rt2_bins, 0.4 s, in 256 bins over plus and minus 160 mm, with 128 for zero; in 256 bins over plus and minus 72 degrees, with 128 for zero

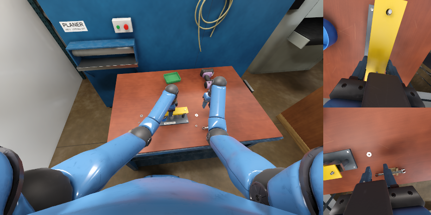R 606 -328 145, 0 0 -100, 11 -99 0, 36. L 578 -60 110, -1 0 -100, -99 -11 0, 54. Base. Head 0 55. Camera 101 0 845, 57 0 -82, 0 -100 0

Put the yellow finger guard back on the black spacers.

0 128 128 128 128 128 128 158 126 129 128 128 128 127 136 128 128 128 128 128
